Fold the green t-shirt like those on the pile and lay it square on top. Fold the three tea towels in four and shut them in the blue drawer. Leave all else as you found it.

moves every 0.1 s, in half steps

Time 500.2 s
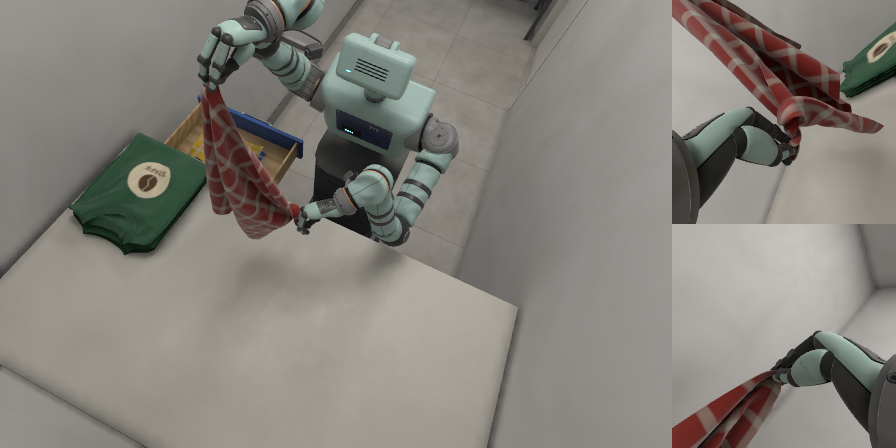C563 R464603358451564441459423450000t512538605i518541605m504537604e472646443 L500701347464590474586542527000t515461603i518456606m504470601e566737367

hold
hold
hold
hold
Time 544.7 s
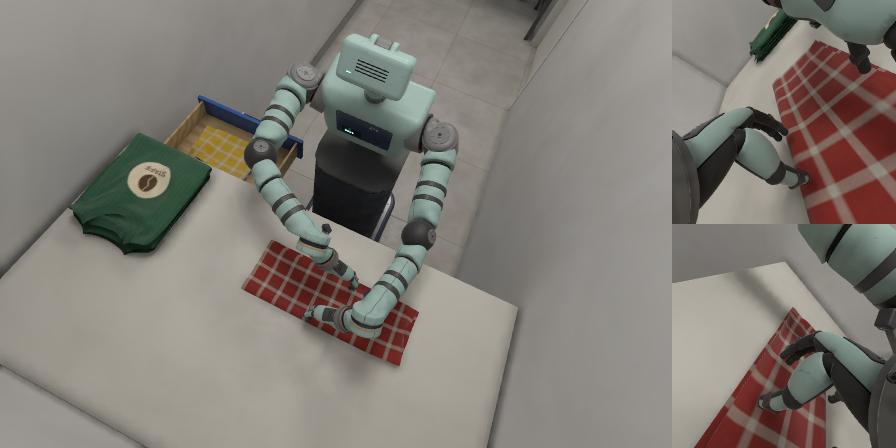C563 R530759336500600500588500452057t513504604i518574605m504574605e470710407 L517759307500600500597500475055t513495605i518427606m504427605e579724358

hold
R500502504 L500502507
R499508506 L500508507
R499514506 L500514507
R499518506 L500516507
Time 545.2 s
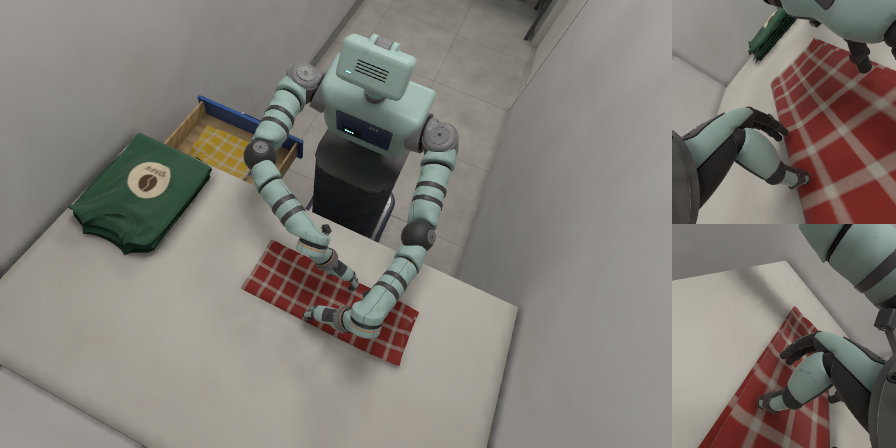C563 R530761336500600500588500452057t513504604i518574605m504574605e469711407 L516761307499600500597501475055t513495605i518427606m504427605e580725358

R499518506 L501518510
R499516506e505508499 L501516510
R499514506 L500512507
R500508504 L500506507
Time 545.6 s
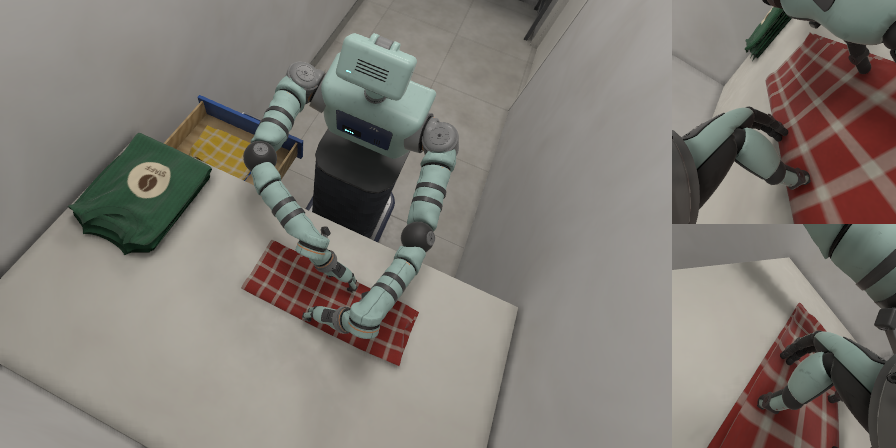C563 R529766337500600500588500452057t513504604i518574605m504574605e469713408 L516766308500600500597500475055t513495605i518427606m504427605e580728359

L500502507
Li500499500
hold
Ri500501500
Rt501504500i500497500m500497500 Lt501498500i500501500m500503500
Rt501506500i500494500m500495500 Lt501496500i500503500m500505500
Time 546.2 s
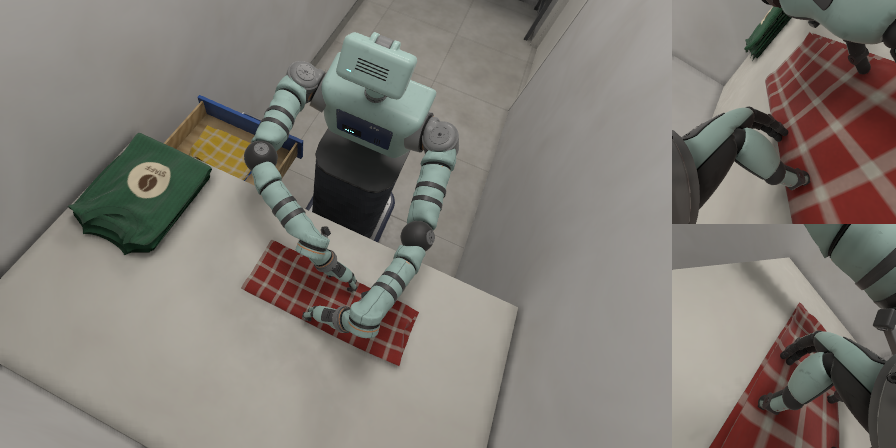C563 R530766337500600499588499452056t512505604i517573605m503574605e469713407 L516766308499600500597501475055t512495605i517427606m503427605e580728359

hold
Rt500506500i500494500m500495500 Lt500496500i500504500m500505500
Rt500506500i500494500m500495500 Lt500495500i500504500m500505500
Rm500495500 Li500504500m500505500
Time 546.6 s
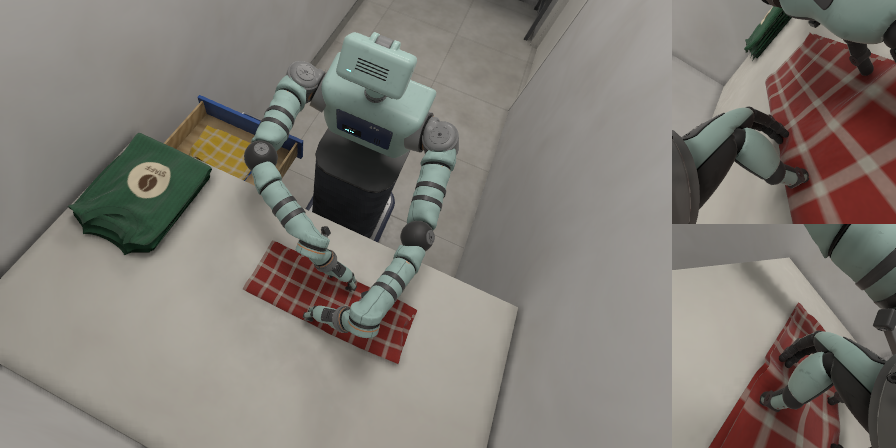C563 R530766337500600500588499452046t512509604i517568605m503568605e469713407 L516766308499600500597501475047t512492605i517432606m504433605e580728359

Rt500505500i500495500m500495500 Lt500495500i500505500m500505500
Rt500505500i500495500m500495500 Lt500495500i500505500m500505500
Ri500495500m500495500 Li500505500m500505500
Rt500505500m500495500 Lt500495500i501506500m500505500
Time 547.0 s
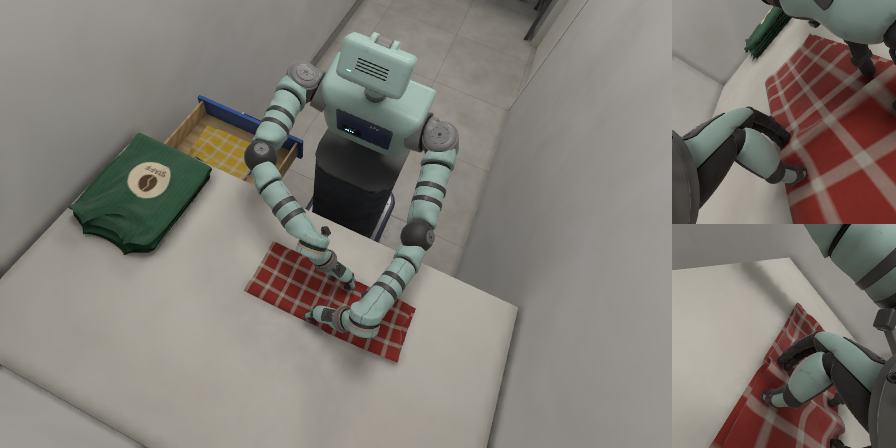C563 R530766337500600500588499452038t512512604i517563605m503562605e469713407 L516766308499600500597501475039t513489605i517437606m504438605e580728359

Ri500496500m500495500 Lt500495500i501506500m500505500
Rt501505500i500496500m500495500 Lt500495500i500506500m500505500
Rt501505500i501496500m500495500 Lt500495500i500506500m500505500
Ri501496500m500495500 Lt500495500i500506500m500505500
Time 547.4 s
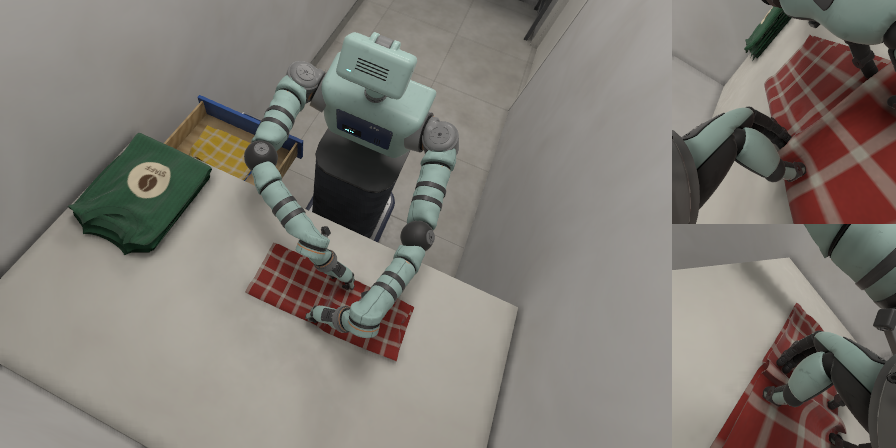C563 R530766337500600500588500452030t512515604i518559605m503557605e469713407 L516766308499600500597501475029t513485605i518443606m504444605e580728359

Rt500505500i500496500m500495500 Lt499495500i500506500m500505500
Ri500496500m500495500 Lt499494500i500506500m500505500
Rt500505500i500496500m500495500 Lt499494500i500507500m500505500
Rt500505500i500496500m500494500 Lt499494500i500507500m500505500
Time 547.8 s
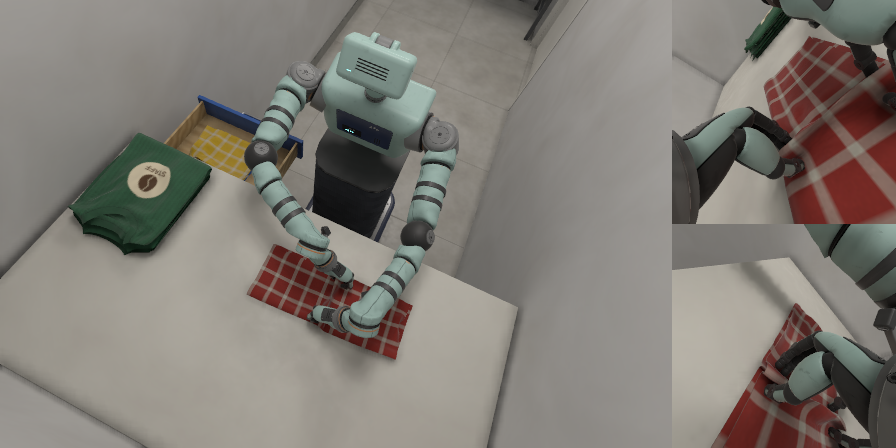C563 R530766337500600500588500452022t512518604i517554605m503552606e469713407 L516765308499600500597500475018t514481605i518450606m504450605e580728359

Rt500505500i500496500m500494500 Lt499493500i500507500m500505500
Rt500506500m500494500 Lt499493499i500508499m500505500
Rt500506500i500496501m500494500 Lt499492499i500508498m500506500
Rt500507499i500496500m500494499 Lt499493500i500508498m500506500
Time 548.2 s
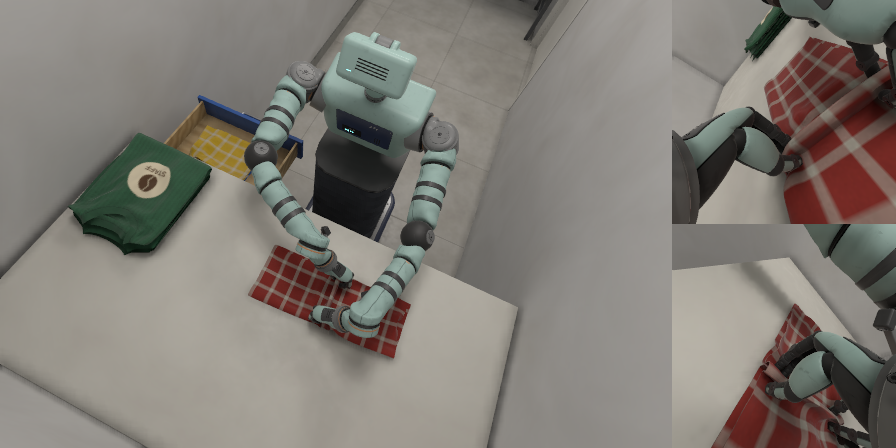C563 R530765337500600499588500452015t512521605i517550606m503547606e469713407 L516765308499600500597501475006t514475605i518457606m504456606e580728359

Rt501508500i500495500m500493499 Lm500506499
Rt501507500i501493500m500493499 Lt498498499m500506499
Rt501506500m500494500 Lt500482494i498510496m500507497
Rt500502499i500492498 Lt502468486i497519490m501510494
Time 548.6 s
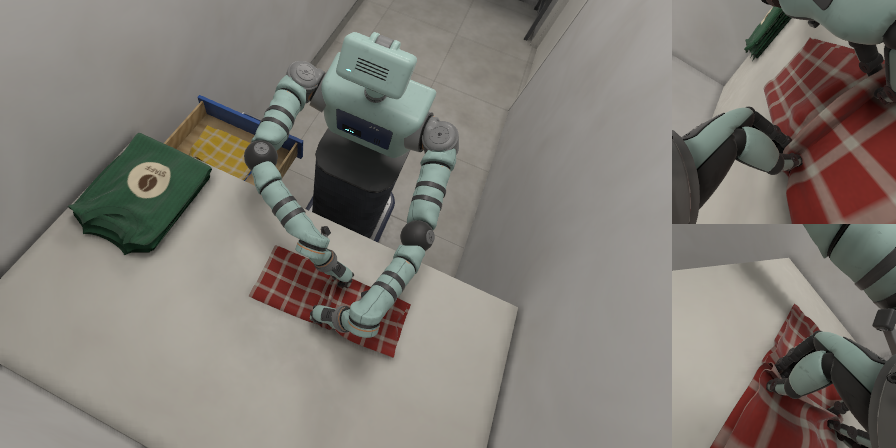C563 R530765337500600499588499452006t512524606i518545606m503542607e469713407 L516765308499600500597500475001t514474605i518460605m503460605e580728359

Rt500506499i500495499m501497499 Lt504459477i496525484m501513491
Rt502521494i498488495m501493496 Lm502511493
Rt504534486i497480490m502489493
Rt506541478i497474485m502486491 Lt504462478
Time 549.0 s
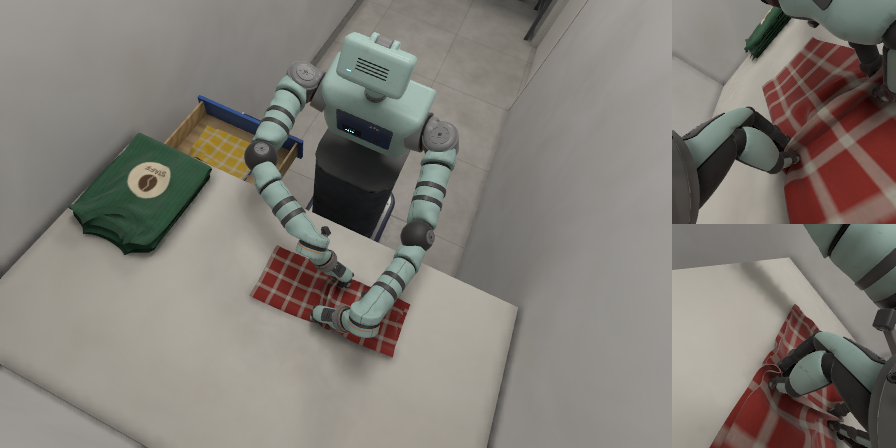C563 R530765337500600499588500452001t512528605i517542605m502540606e469713407 L516766308500600500597500475000t514472605i518459605m503461605e580728359

Rt506539478m502486491
Ri497475485m503485491 Lt504461478
Lm502512492
Rt506539478 Li496526484
hold
R500504504i497474484 L501500503
R500496504 L501494503
R500488504 L501484503
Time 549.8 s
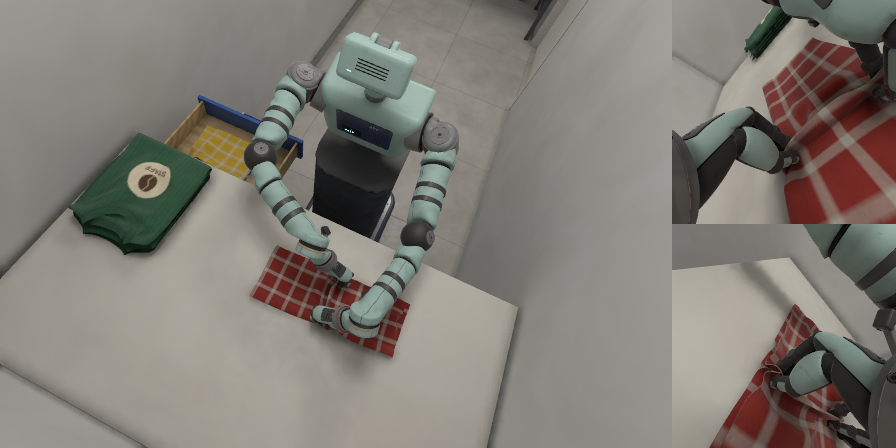C563 R529765337500600499588500452000t512528605i518541605m503541606e469713408 L516765308500600500597500475000t514472605i518459605m503461605e580728359

R500476504 L501472503
R501466505 L501464505
R501462505 L503462506
R500464504 L501462505
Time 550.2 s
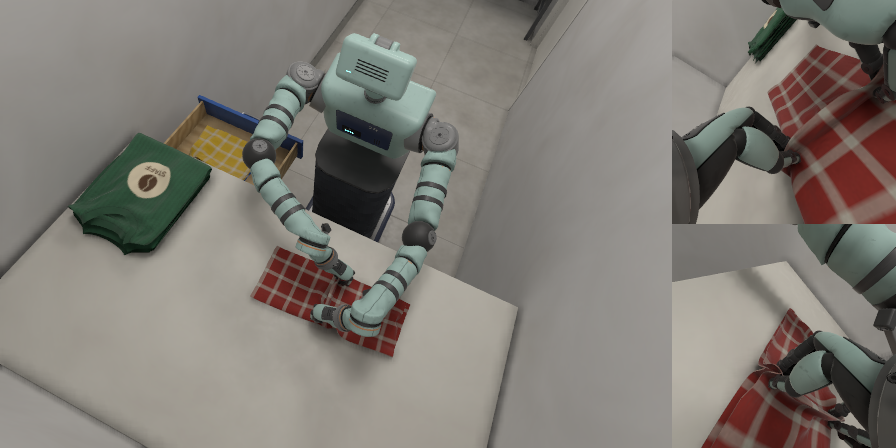C563 R530759337500600499588500452000t512528605i518541605m503541607e469709408 L516760308500600500597500475000t514472605i518459605m503461605e581726358

R500466504 L500462504
R500466504 L501466505
R500472504 L501472505
R500480504 L501478503
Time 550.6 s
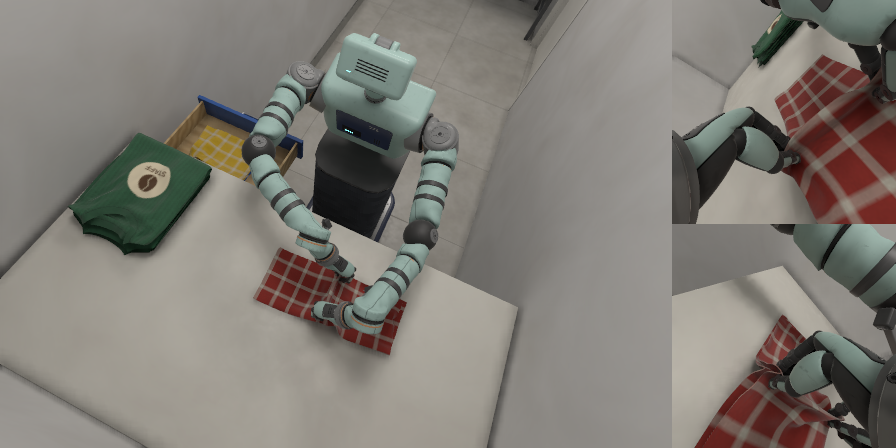C563 R529753337500600500588500452000t512528605i518541605m503541607e468706408 L516753308500600500597500475000t514472605i518459605m503461605e580722358

hold
L501494505
hold
hold
